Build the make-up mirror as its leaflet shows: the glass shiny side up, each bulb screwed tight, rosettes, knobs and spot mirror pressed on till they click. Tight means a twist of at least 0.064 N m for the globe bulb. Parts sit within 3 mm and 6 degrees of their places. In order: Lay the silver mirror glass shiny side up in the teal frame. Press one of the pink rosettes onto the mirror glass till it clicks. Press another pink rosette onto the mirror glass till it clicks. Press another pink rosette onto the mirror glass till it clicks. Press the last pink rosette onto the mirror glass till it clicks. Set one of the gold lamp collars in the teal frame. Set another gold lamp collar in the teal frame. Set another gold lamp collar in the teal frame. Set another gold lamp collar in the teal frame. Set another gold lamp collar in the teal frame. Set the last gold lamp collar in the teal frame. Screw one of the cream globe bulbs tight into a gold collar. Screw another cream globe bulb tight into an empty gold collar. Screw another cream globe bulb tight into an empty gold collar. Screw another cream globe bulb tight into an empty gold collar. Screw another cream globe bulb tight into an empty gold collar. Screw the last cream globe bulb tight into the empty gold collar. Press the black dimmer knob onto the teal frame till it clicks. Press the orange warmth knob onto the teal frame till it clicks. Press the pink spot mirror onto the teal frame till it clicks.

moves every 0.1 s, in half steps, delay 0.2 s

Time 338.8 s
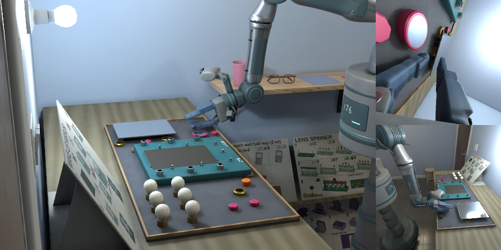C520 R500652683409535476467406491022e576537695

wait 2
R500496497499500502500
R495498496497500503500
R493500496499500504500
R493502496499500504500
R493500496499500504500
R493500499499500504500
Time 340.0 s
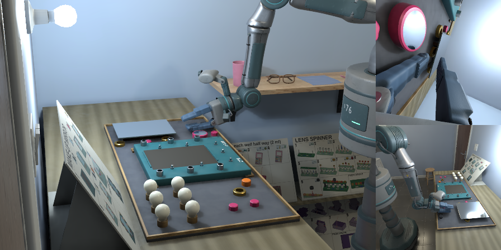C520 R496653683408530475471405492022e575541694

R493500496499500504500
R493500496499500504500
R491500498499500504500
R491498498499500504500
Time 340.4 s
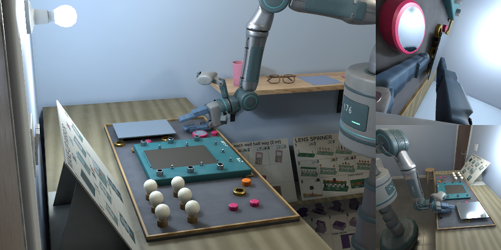C520 R494654682407527475474404493022e574544694

R493498496
R493500496500500503500
R493500496
R493500496
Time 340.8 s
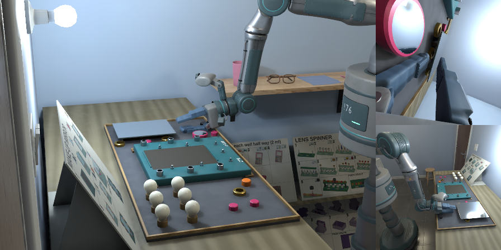C520 R491655682406524474477403494022e574547694

R490498497
R490498497
R491498495
R494498495499500502500
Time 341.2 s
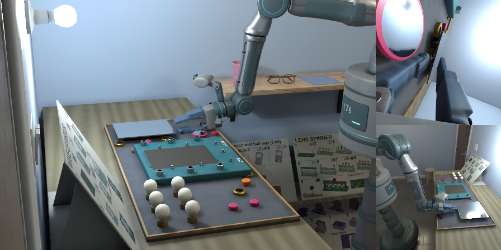C520 R489655681406523474477403494022e573548693

R491498495
R491498495
R491498495
R491498495
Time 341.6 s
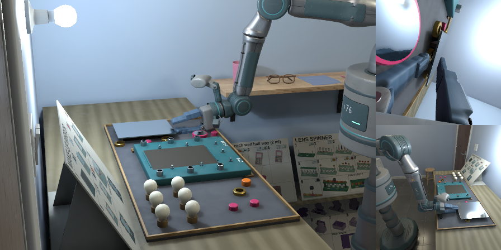C520 R487655681406523474478403494022e573550692

R490498497
R490498497
R491498495
R491498495
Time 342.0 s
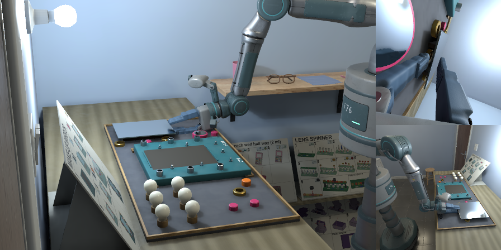C520 R484656680406523474478403494022e573550691

R491498495
R490498497
R490498497
R489498494
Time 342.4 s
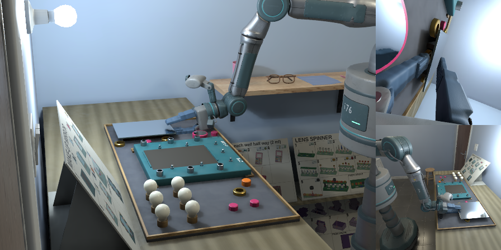C520 R482656680406523474478403494021e573551690

R489498494
R491500495
R494502495
hold
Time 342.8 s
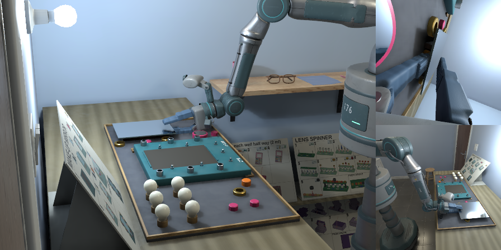C520 R480655679406523474478403494020e572551690

hold
R495498496500500500481
R495492496
R498488496
